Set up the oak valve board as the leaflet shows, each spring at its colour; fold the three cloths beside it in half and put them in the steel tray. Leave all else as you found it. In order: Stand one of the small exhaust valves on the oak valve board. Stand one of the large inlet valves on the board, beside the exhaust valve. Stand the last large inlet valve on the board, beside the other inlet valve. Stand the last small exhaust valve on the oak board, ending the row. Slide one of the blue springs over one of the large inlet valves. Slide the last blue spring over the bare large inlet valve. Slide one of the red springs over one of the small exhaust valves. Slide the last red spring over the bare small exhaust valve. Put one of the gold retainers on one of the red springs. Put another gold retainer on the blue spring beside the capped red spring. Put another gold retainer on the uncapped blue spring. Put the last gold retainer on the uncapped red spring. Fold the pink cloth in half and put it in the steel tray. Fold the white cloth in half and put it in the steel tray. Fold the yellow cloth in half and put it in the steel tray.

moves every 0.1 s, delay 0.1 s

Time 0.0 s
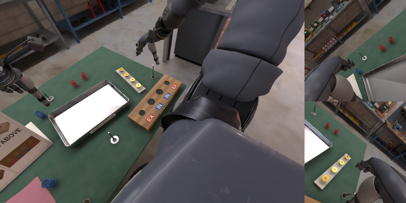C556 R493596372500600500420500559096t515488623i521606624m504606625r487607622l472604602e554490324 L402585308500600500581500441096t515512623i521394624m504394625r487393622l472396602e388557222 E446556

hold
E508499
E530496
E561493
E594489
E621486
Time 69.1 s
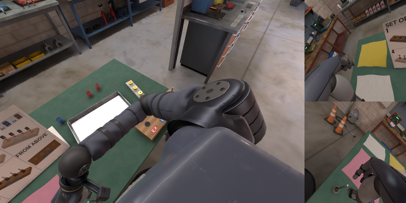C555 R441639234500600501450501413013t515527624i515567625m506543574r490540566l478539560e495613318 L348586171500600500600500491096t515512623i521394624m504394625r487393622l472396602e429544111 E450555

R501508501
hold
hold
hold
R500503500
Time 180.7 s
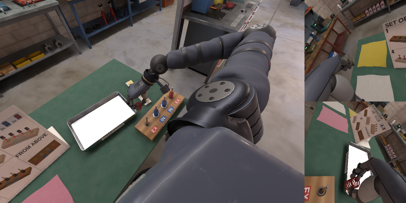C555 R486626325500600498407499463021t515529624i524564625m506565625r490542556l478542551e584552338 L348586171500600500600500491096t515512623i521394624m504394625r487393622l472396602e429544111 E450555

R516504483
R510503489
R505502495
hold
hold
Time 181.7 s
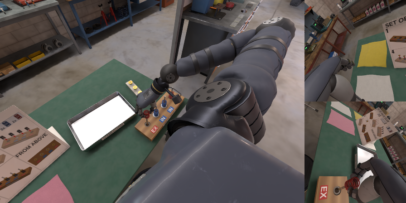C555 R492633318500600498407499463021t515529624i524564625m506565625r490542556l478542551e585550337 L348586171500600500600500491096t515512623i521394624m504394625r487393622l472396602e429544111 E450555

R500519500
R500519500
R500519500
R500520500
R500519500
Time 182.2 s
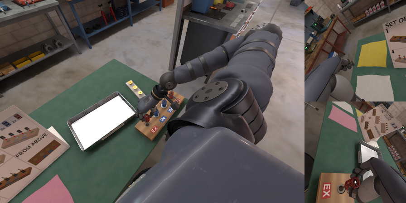C555 R492642318500600498407499463021t515529624i524564625m506565625r490542556l478542551e582556339 L348586171500600500600500491096t515512623i521394624m504394625r487393622l472396602e429544111 E450555

R501517500
R500514500501499500500
R500510500
R500506500500500500500
R500503500
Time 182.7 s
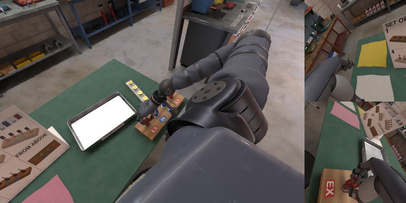C555 R492650318500600498407499462021t515529624i524564625m506565625r490542556l478542551e580559340 L348586171500600500600500491096t515512623i521394624m504394625r487393622l472396602e429544111 E450555

R500501500
hold
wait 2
R500501500
R500502500
R501503500
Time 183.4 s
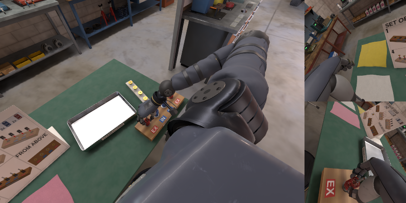C555 R492651318500600498407499462021t515529624i524564625m506565625r490542556l478542551e579560341 L348586171500600500600500491096t515512623i521394624m504394625r487393622l472396602e429544111 E450555

R501503500
R500504500
R500504500
R500503500
R500502500
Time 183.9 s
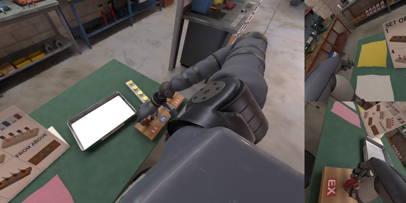C555 R493653318500600498407499462021t515529624i524564625m506565625r490542556l478542551e579561341 L348586171500600500600500491096t515512623i521394624m504394625r487393622l472396602e429544111 E450555

hold
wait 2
Rt501504499i499497499m500498499
Rt500501500i500499500m500499500
Rt500498500i500502500m500502500
Rt500498500i500503500m500503500
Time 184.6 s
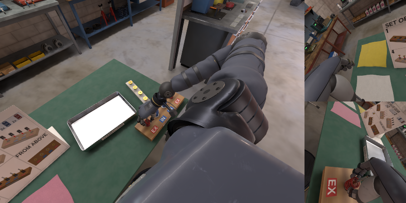C555 R493654318500600498407499462022t516527624i524565625m506565625r490542556l478542551e579561341 L348586171500600500600500491096t515512623i521394624m504394625r487393622l472396602e429544111 E450555

Rt500497500i500504500m500504500
Rt500493500i500508500m500508500r500499502l500499501
Rt500491500i500510500m500509500r501497503l501498505
Rm500508500r500499506l500499503
Rr500499504l501498506
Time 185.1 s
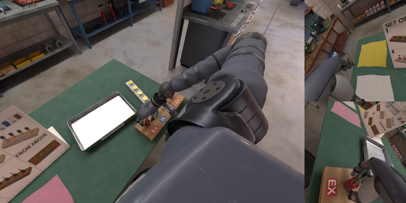C555 R493654318500600498407499462040t515519624i524575625m506575625r490540559l478540554e579561341 L348586171500600500600500491096t515512623i521394624m504394625r487393622l472396602e429544111 E450555

Rr500500503
Rr500500502
Rr500500502l500500502
Rr500500502
Rr500500502
Rr500500502
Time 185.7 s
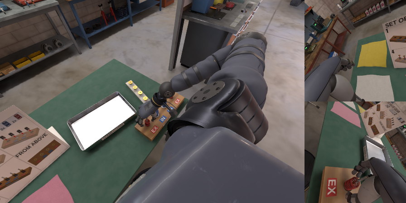C555 R493653318500600498407499462046t515517624i524577625m506578625r490540566l478539559e579561341 L348586171500600500600500491096t515512623i521394624m504394625r487393622l472396602e429544111 E450555

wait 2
R500493500
R500485500
R500476500
R500470499
R499464500
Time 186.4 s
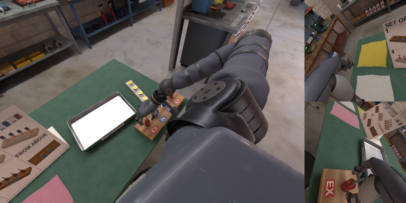C555 R492646318500600498407499462046t515517624i524577625m506578625r490540566l478539559e582556339 L348586171500600500600500491096t515512623i521394624m504394625r487393622l472396602e429544111 E450555

R497464502
R487473511500501500500
R478484520500502500500
R476493525500503499500
R479499529500503499500
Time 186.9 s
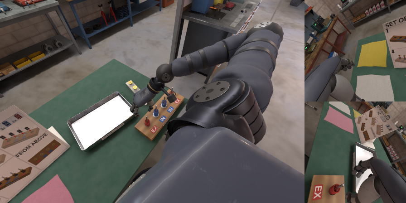C555 R486631324500600499407500464046t515517624i524577625m506578625r490540566l478539559e580556340 L348586171500600500600500491096t515512623i521394624m504394625r487393622l472396602e429544111 E450555

R491507532500503500500
R504514534501503501500
R510517536501503501500
R510518536501502500500
R509518536501502500500
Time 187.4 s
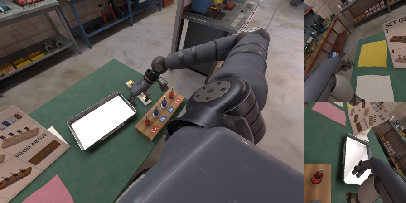C555 R485637343500600499405500470046t515517624i524577625m506578625r490540566l478539559e578559342 L348586171500600500600500491096t515512623i521394624m504394625r487393622l472396602e429544111 E450555

R508518536501503500500
R508518536501503500500e494505504
R508518534500502500500e491507505
R504520525501502500500e490510505
R500523513e491511504
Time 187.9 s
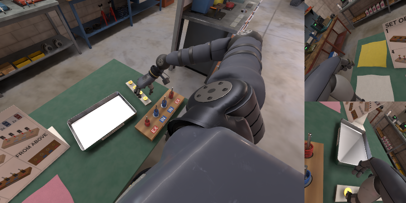C555 R489647362500600499404500474046t515517624i524577625m506578625r490540566l478539559e574563344 L348586171500600500600500491096t515512623i521394624m504394625r487393622l472396602e429544111 E450555

R497519506
R497513503 L500500500
R499507501
hold
hold
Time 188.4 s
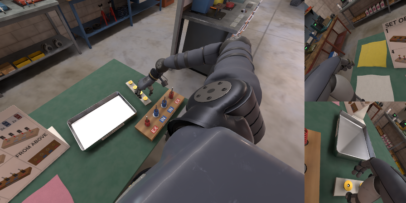C555 R488655364500600500403500474046t515517624i524577625m506578625r490540566l478539559e572566345 L348586171500600500600500491096t515512623i521394624m504394625r487393622l472396602e429544111 E450555

hold
R500502500
R500505500t500505500i500498500m500498500r500500499
R500508500t500502500r500501500
R499510500t500504500
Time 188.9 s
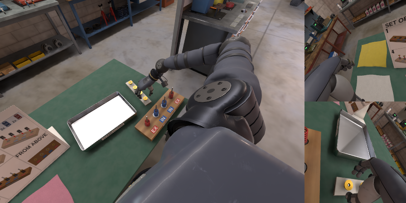C555 R488656364500600500403500474043t516519624i524576625m506577625r490540565l478539559e571567345 L348586171500600500600500491096t515512623i521394624m504394625r487393622l472396602e429544111 E450555

R499511500t499499500r500500501
R500511500
R500509499
R500506499t500499500
hold
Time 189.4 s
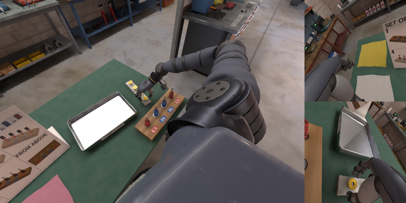C555 R488662364500600500403500474042t515519624i524575625m506576625r490540566l478539559e569570345 L348586171500600500600500491096t515512623i521394624m504394625r487393622l472396602e429544111 E450555

hold
hold
Rt500505500i500495500m500495500
hold
Rt500505500i500495500m500495500
Rt500504500i500495500m500495500
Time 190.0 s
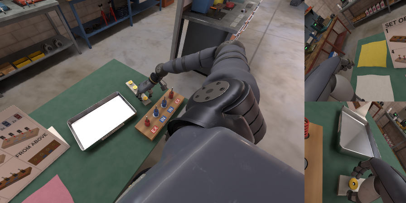C555 R488662364500600500403500474033t515523624i524570625m506571625r490540566l478539559e569570345 L348586171500600500600500491096t515512623i521394624m504394625r487393622l472396602e429544111 E450555

Rt500504500i500496500m500495500
Rt500504500i500495500m500495500
Rt500504500i500495500m500495500
Rt500500499i500495500m499500500
Ri500495500m500501500
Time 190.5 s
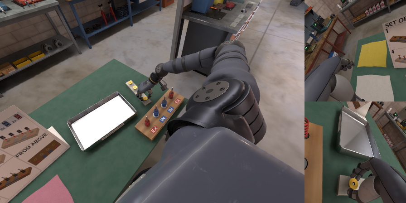C555 R488662364500600500403500474024t515526625i524564625m506566626r490540566l478539559e569570345 L348586171500600500600500491096t515512623i521394624m504394625r487393622l472396602e429544111 E450555

Rt500505499i499499500m500498499r500500499
Rt501511498i499499499m500495499r500500497l501500498
Rt501509499i499500499m500496499
Ri500498499r500500497l501500497
Ri500496499m500496498r500500497
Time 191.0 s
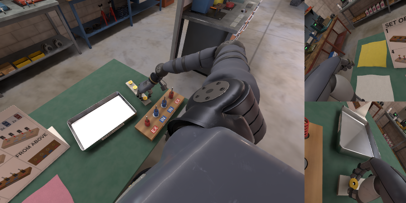C555 R488662364500600500403500474022t516528624i524564625m506566626r490540563l479539557e569570345 L348586171500600500600500491096t515512623i521394624m504394625r487393622l472396602e429544111 E450555

Rr500500497l500500498
Ri499497499r500500497l500500498
hold
Rt500507498m500496499r500501498l500501498
hold
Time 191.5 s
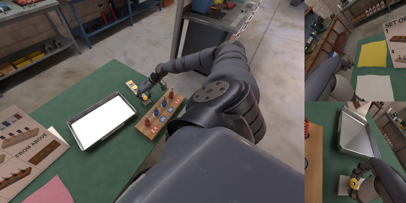C555 R488662364500600500403500474022t515527624i524564625m506566625r490540560l479540554e569570345 L348586171500600500600500491096t515512623i521394624m504394625r487393622l472396602e429544111 E450555

Rr500501498
Rr500501498l500501499
hold
Rt500508498i500497499r499501499l500501499
Rr499501499l500501499
Rm500495498
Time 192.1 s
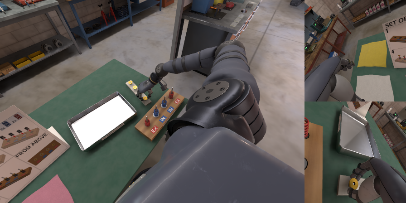C555 R488662364500600500403500474022t515528624i524564625m506566625r490542557l478541552e569570345 L348586171500600500600500491096t515512623i521394624m504394625r487393622l472396602e429544111 E450555

Ri499496499r500501499
hold
R500497500
R500492500
R500486499t499508498l500500499
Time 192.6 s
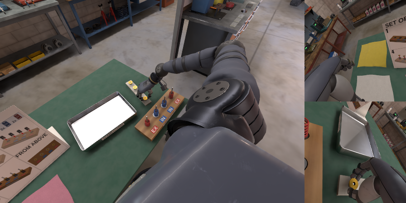C555 R488661364500600500403500474022t515528624i524564625m506566625r490543556l478542552e570569345 L348586171500600500600500491096t515512623i521394624m504394625r487393622l472396602e429544111 E450555

R500481495499499500500t499509498
R500480489
R499480482500499500500t500509498
R499480477501498501500
R499480476501498501500
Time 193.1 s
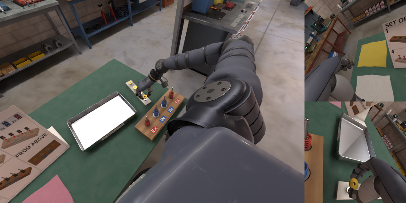C555 R488651358500600500404500473022t514528624i524563625m506566625r490543556l478542551e575563343 L348586171500600500600500491096t515512623i521394624m504394625r487393622l472396602e429544111 E450555

R499481476500498500500
R499481476500498500500
R499481476500498500500
R500481476500498500500
R500481475500497500500
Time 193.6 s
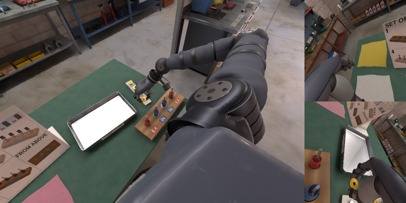C555 R487641345499600501405500469022t514528624i524563625m506566625r490543556l478542551e580557341 L348586171500600500600500491096t515512623i521394624m504394625r487393622l472396602e429544111 E450555

R499481475
R500482476500498501500
R501484475500498501500
R504489474500498500500
R508496473500498500500t502509498m500494498
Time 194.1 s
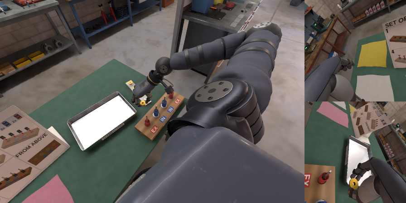C555 R488631330499600502406499465022t514528624i524563625m506566625r490543556l478542551e583552338 L348586171500600500600500491096t515512623i521394624m504394625r487393622l472396602e429544111 E450555

R510500474500498500500
R510501476
R508501482499499500500
R505501487
R502501492500499500500
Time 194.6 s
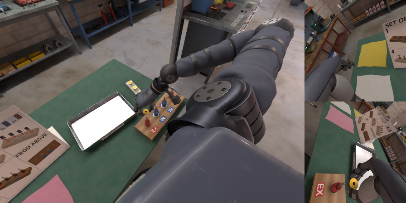C555 R492631319498600502407499463022t516527624i524563625m506565625r490543556l478542551e586549336 L348586171500600500600500491096t515512623i521394624m504394625r487393622l472396602e429544111 E450555

Rt500510498
R501500500
hold
hold
R500501500
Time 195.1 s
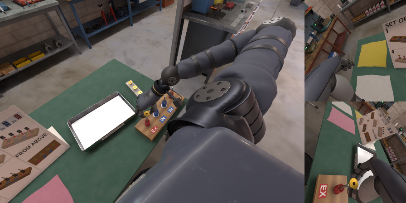C555 R493631318498600502407499462022t516527624i524563625m506565625r490543556l478542551e586549336 L348586171500600500600500491096t515512623i521394624m504394625r487393622l472396602e429544111 E450555

R500503500
R499505500501500500500
R499506500
R500506499501500501500
R500506499
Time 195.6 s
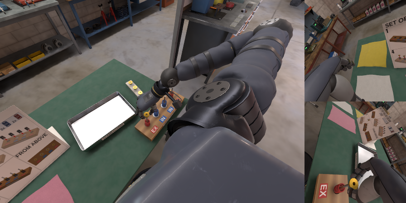C555 R492634318498600503407499462022t516527624i524563625m506565625r490543556l478542551e585550336 L348586171500600500600500491096t515512623i521394624m504394625r487393622l472396602e429544111 E450555

R500505499501500500500
R500503500
Rt499510498
hold
hold
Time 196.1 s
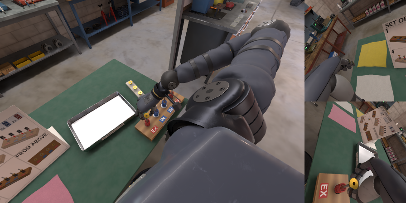C555 R492635318498600504407500462022t515527624i524563625m506565625r490543556l478542551e585551337 L348586171500600500600500491096t515512623i521394624m504394625r487393622l472396602e429544111 E450555

R500500500
R500501500
R500502500
R501502500
R501503500
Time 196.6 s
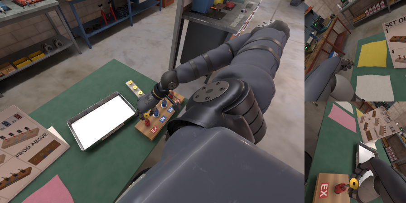C555 R493636318498600504407500462022t515527624i524563625m506565625r490543556l478542551e585551337 L348586171500600500600500491096t515512623i521394624m504394625r487393622l472396602e429544111 E450555

R500503500
R500503500
R500503500
R500503500
R500503500
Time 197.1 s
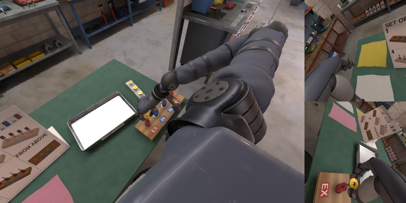C555 R493638318498600504407500462022t515527624i524563625m506565625r490543556l478542551e584552337 L348586171500600500600500491096t515512623i521394624m504394625r487393622l472396602e429544111 E450555

R500503500
R500503500
R500502500
R500502500
hold
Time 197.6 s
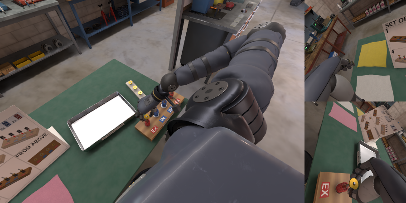C555 R492639318498600504407500462022t515527624i524563625m506565625r490543556l478542551e584553338 L348586171500600500600500491096t515512623i521394624m504394625r487393622l472396602e429544111 E450555

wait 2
R500501500
R500503500
R500505500
R501506500
R501506500
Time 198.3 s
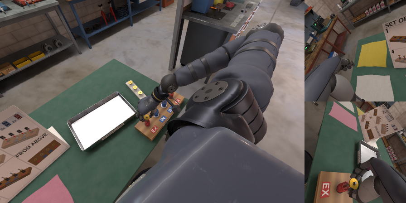C555 R493641318498600504407500462022t515527624i524563625m506565625r490543556l478542551e583554338 L348586171500600500600500491096t515512623i521394624m504394625r487393622l472396602e429544111 E450555

R500505499
R500505499
R500506500
R500506500
R501505500
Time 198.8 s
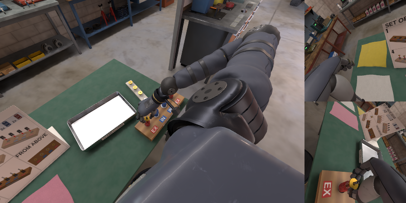C555 R493644318498600504407500462022t515527624i524563625m506565625r490543556l478542551e582555339 L348586171500600500600500491096t515512623i521394624m504394625r487393622l472396602e429544111 E450555

R501505500
R500505500
R500505500
R500505500
hold
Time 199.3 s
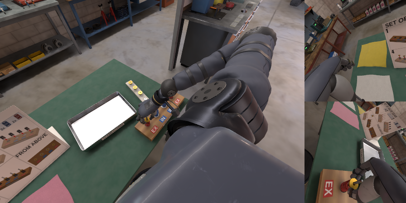C555 R493647318498600504407500462022t515528624i524563625m506565625r490543556l478542551e581557339 L348586171500600500600500491096t515512623i521394624m504394625r487393622l472396602e429544111 E450555

R500501500
hold
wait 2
Rt501510498i500497500
R500501500
R500503500
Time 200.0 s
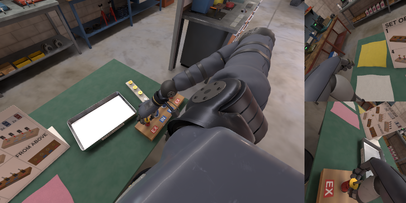C555 R493648318498600504407500462022t515528624i524564625m506565625r490543556l478542551e581557340 L348586171500600500600500491096t515512623i521394624m504394625r487393622l472396602e429544111 E450555

R500503500t501508498i500498499
R500503500t500506498m499496499l501500501
R500503500
R500502500r500500501
R500501500
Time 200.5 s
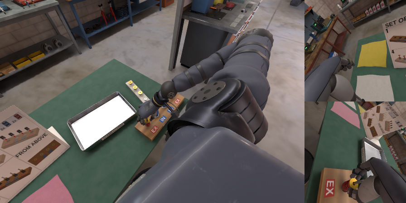C555 R493649318498600504407500462022t515527624i524564625m505565625r490543556l478542551e581558340 L348586171500600500600500491096t515512623i521394624m504394625r487393622l472396602e429544111 E450555

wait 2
Rt500503500i500499500m500498500
Rt501500500i500501500m500499500
Rt500498500i500502500m500502500
Rt500497500i500503500m500503500
Rt500496500i500504500m500504500
Rt500493500i500509500m500508500r500500502l500499501
Rt500493500i500509500m500508500r500498504l500498503
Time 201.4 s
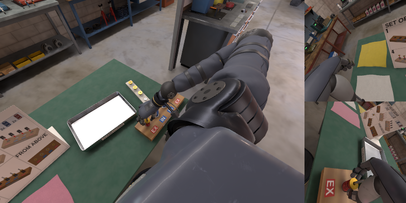C555 R493650318498600504407500462032t515522624i524569625m505570626r490543558l478542552e580558340 L348586171500600500600500491096t515512623i521394624m504394625r487393622l472396602e429544111 E450555

Rm501506500r500500504l501497504
R500500500i499503500r500498506
Rl501498503
Rl500500502
Rr500500502l500500502
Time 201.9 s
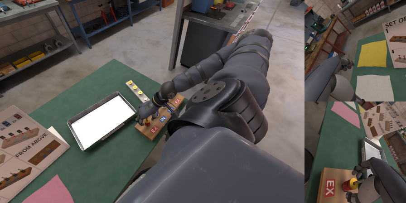C555 R493650318498600504407500462044t515517624i523576625m506576626r490540566l479538558e580558340 L348586171500600500600500491096t515512623i521394624m504394625r487393622l472396602e429544111 E450555

hold
Rl500500502
hold
R500496500l500501501
R500489500
R500479500
R500470500
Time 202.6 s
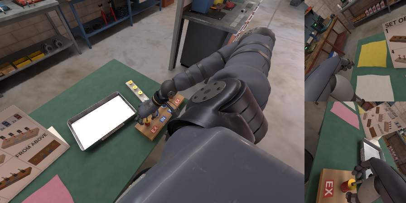C555 R493643318498600504407500462044t515517624i523576625m506576626r490540566l478539559e582555339 L348586171500600500600500491096t515512623i521394624m504394625r487393622l472396602e429544111 E450555

R496468502500501500500
R490470509500502500500
R481477517499503499500
R473486524499505499500
R475497531499506500500
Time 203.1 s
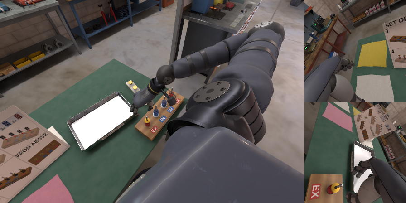C555 R485631325499600504406500467044t515517624i523576625m506576626r490540566l478539559e581555340 L348586171500600500600500491096t515512623i521394624m504394625r487393622l472396602e429544111 E450555

R486506537499505500500
R495511540499505500500
R499514541499505500500
R500515542500504500500
R499516542500504500500e491506506
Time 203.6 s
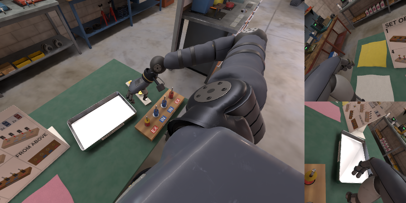C555 R481637346499600502403500476044t515517624i523576625m506576626r490540566l478539559e577560343 L348586171500600500600500491096t515512623i521394624m504394625r487393622l472396602e429544111 E450555

R499516542500505500500
R499515543500505500500
R500515542499504499500
R500515541500504499500
R499517534500504500500
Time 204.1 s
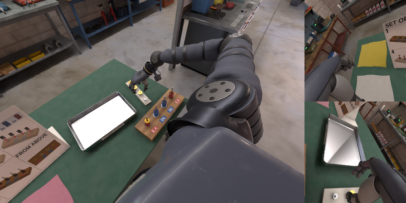C555 R480645369500600500401500484044t515517624i523576625m506576626r490540566l478539559e569565346 L348586171500600500600500491096t515512623i521394624m504394625r487393622l472396602e429544111 E450555

R497521523
R496521513
R497517506
R498510502
hold
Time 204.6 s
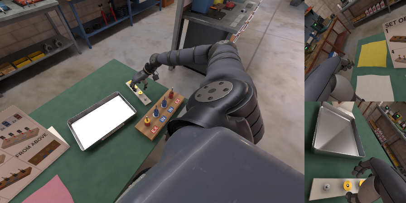C555 R479655376500600500401500486044t515517624i523576625m506576626r490540566l478539559e564572347 L348586171500600500600500491096t515512623i521394624m504394625r487393622l472396602e429544111 E450555

hold
hold
R500503500t500501500m500499500
R500505500
R500508500
R500511500
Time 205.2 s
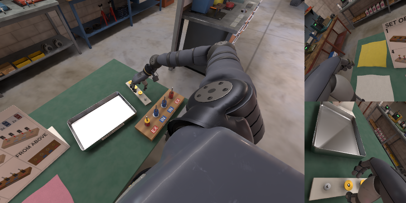C555 R479656376500600500401500486043t515518624i523576625m506576626r490540566l478539559e563573347 L348586171500600500600500491096t515512623i521394624m504394625r487393622l472396602e429544111 E450555

R500512500500501500500
R500511500
R500508499
R500505499
R500503500
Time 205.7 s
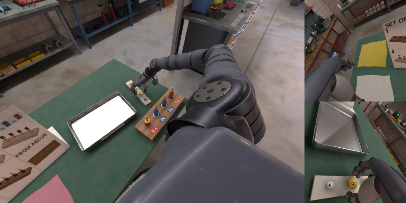C555 R479662376500600500401500487043t515518624i523576625m506575626r490540566l478539559e562575347 L348586171500600500600500491096t515512623i521394624m504394625r487393622l472396602e429544111 E450555

hold
hold
hold
Rt500505500i500496500m500494500
hold
Ri500496500m500494500
